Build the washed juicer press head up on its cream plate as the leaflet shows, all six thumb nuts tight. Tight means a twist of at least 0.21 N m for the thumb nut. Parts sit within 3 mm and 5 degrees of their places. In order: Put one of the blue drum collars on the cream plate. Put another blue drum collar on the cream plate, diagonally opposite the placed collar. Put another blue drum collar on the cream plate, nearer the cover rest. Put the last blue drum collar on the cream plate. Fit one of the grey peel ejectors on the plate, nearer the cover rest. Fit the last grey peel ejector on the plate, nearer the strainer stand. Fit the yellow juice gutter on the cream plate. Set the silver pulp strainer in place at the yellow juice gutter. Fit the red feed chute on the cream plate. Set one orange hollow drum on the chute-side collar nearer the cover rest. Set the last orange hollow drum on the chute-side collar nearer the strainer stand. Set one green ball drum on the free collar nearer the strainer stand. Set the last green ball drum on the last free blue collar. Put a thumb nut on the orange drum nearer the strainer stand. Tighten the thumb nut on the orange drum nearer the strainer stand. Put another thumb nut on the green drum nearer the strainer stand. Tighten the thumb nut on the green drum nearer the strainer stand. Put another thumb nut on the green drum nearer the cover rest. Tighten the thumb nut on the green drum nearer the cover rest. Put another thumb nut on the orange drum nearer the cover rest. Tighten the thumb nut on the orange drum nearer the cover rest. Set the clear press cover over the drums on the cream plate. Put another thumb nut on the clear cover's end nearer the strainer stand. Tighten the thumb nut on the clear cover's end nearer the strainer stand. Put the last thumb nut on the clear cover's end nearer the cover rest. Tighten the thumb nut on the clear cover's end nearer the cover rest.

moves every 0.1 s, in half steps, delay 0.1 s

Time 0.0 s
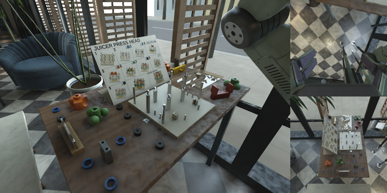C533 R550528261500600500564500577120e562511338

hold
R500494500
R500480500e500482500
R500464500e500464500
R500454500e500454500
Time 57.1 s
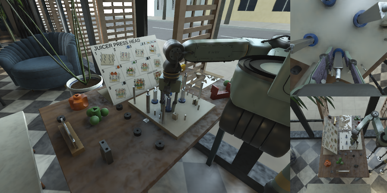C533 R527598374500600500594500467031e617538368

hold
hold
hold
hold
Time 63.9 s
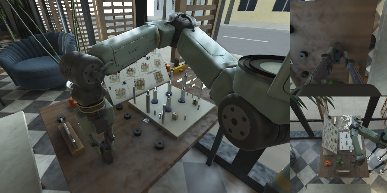C533 R470592318500600500420500440025e532522383

R516452515e531490506
R531440530
R549436546499498498500
R562438559
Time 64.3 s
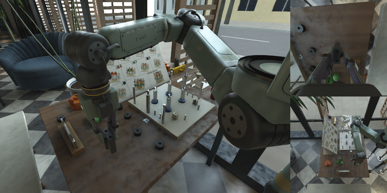C533 R474581323499600500420500440025e539520384

R570446567
R573452568e607514508
R576456569502498499500
R575460571
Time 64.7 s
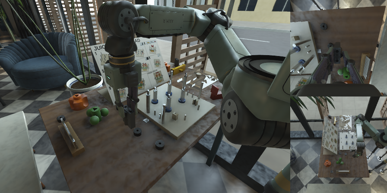C533 R489569337499600500420499439025e562520386

R577462572501498497500e612508481
R577464572e613496468
R578468574499498498500e614490456
R578472574e606490449
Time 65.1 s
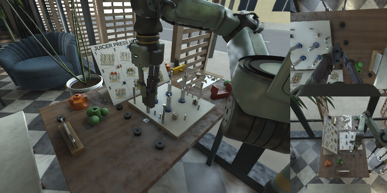C533 R506561352499600500421499438025e586522382

R582474577501498497500e601482438
R582478577e590494441
R581482575502498499500e580496439
R578490574e571486434
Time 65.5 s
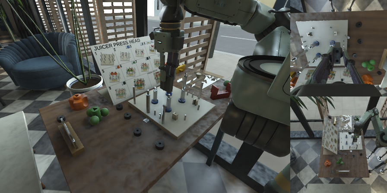C533 R523556369500600500422499437025e608521370

R582494577e564490438
R580502573500498500500e551494444
R575512573e538498454
R571520569502498499500e532512468
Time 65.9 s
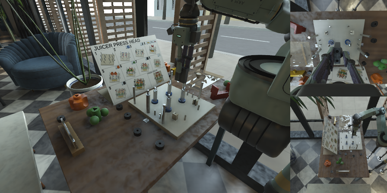C533 R541556385499600499423499436025e622520357

R563530561e527520477
R555540552e521502473
R543548540e517506479
R531550530e512520492
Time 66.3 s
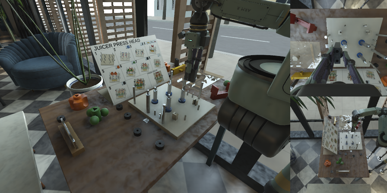C533 R554563397500600499424499435025e628522351

R521550521e510526498
R511546515
R505538506502498499500
R503532503
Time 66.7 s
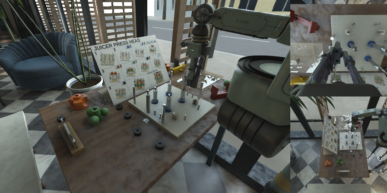C533 R558573402500600500424500435025e631526349

R501524502500500500500
R500522500
R500516500
R500510500
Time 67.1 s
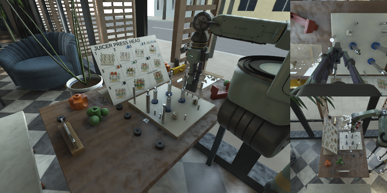C533 R559579402500600500424500435025e631529349

R500506500
hold
hold
R500500500
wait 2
R500504500
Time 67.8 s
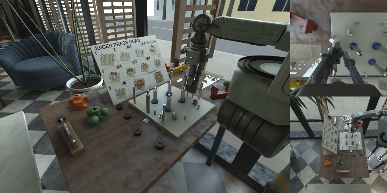C533 R559580402500600500424500435025e632530349

R500508500
R500512500
R500516500
R500524500
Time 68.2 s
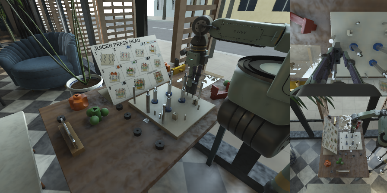C533 R559582402500600500424500435025e632531350

R500528500
R500522500
R500514500
hold
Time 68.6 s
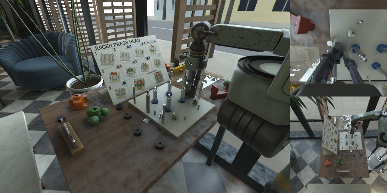C533 R559587402500600500424500435025e632533350

hold
R500504500499500498517
hold
hold
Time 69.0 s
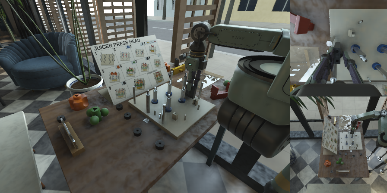C533 R559587402500600500424500435026e632533350

hold
hold
hold
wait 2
R500486500
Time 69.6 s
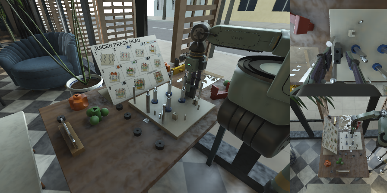C533 R559588402501600500424500435042e632533350

R500468500
R500444504500502500500
R498424514500504500503
R493422536500512500500
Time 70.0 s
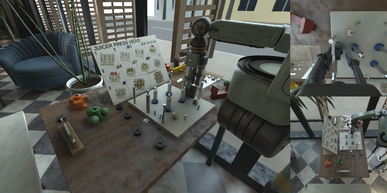C533 R559581402500600500424500435042e631530350

R487432563500522500500
R481454588500528500500
R479476602500532500500
R479498607500534500500
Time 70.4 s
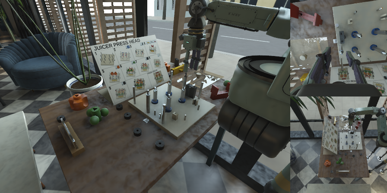C533 R556566415500600500415500447045e623522357

R479512608502536499500
R478526609502536499500
R479536604503534501500
R484544589504530500500
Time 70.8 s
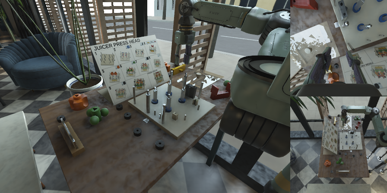C533 R551568438500600498404500471045e608522371

R487548572504524498500
R490542546504514498500
R496534520
R500520504503502501500
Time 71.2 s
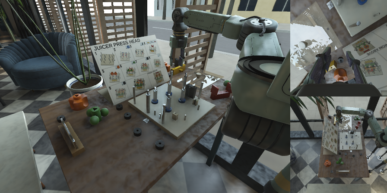C533 R548577454500600499401500488045e597527379

hold
hold
hold
B501498500
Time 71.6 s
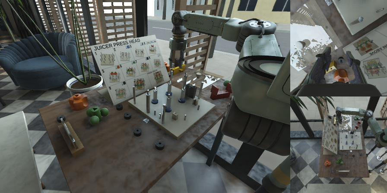C533 R548579454500600500401500489045e598528379

B504494500
B507487500
B511480500
B515474500
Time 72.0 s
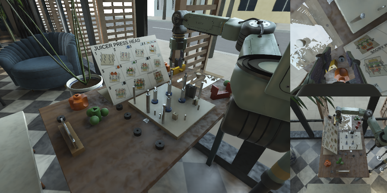C533 R549579457500600500401500489045e599528382

B517469500
B519465500
B521462500
B522461500
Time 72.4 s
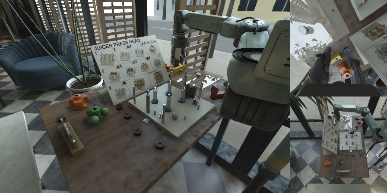C533 R554579471500600500401500489045e604528396

B522460500
B521461500
B521462500
B519466500
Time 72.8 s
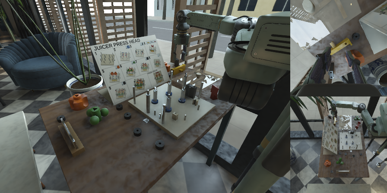C533 R561579490500600500401500489045e611528415

R500500500 B517470500
B514475500
B510481500
B506488500
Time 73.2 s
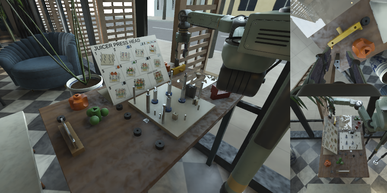C533 R567579505499600500401499489045e616528429

B503494500
hold
hold
hold
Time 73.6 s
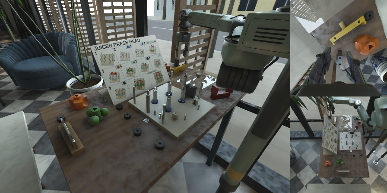C533 R568579508500600500401500489045e618528433

hold
R497502512
R495506527
R490510544
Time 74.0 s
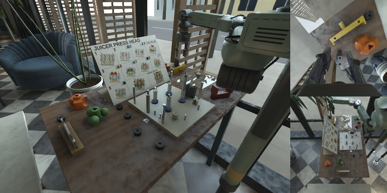C533 R568579509500600500401500489045e617528433

R487514554
R489518549
R492520535
R496516520
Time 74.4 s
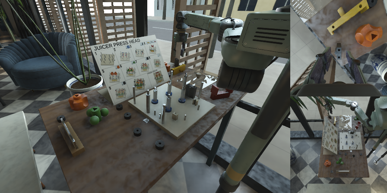C533 R566582519499600499401499489045e605531439

R499512507
hold
hold
hold
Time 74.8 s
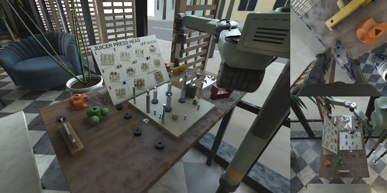C533 R565585521500600500401500489045e603533440

hold
R500506500500500500492
R500516500
R502530499500498500500
R503540501500496500500
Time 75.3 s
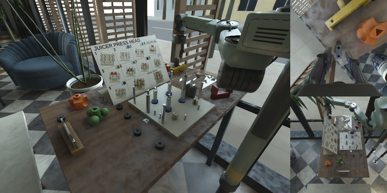C533 R565586521500600500401500489038e603534440

R503542501
R502538499
R502528499
R502520499
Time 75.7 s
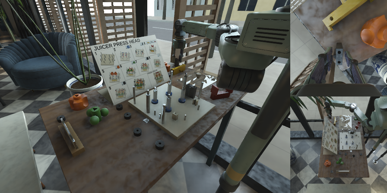C533 R565595521500600500401500487037e605538440

R500512500
hold
hold
R500500500
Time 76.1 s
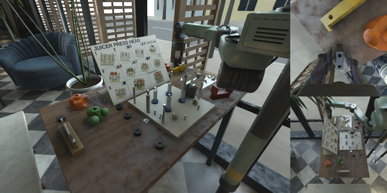C533 R566598521500600500401500487037e605539440

hold
hold
R500500500500500500475
hold
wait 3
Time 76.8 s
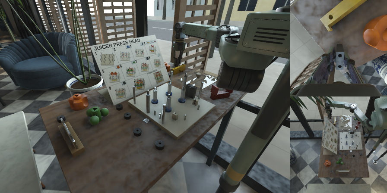C533 R566598521500600500401500487023e606539440

hold
hold
hold
R500498500
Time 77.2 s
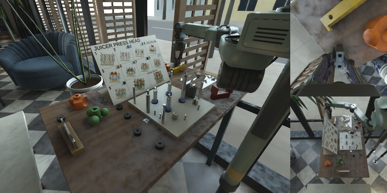C533 R566598521500600500401500487022e606539440

R500492500
R500484500
R500476500
R500478500
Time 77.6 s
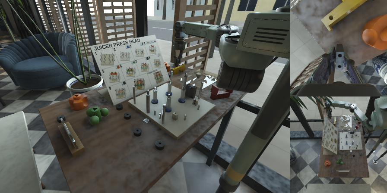C533 R566595521500600500401500487022e605538440

R500482500
R500490500
hold
hold
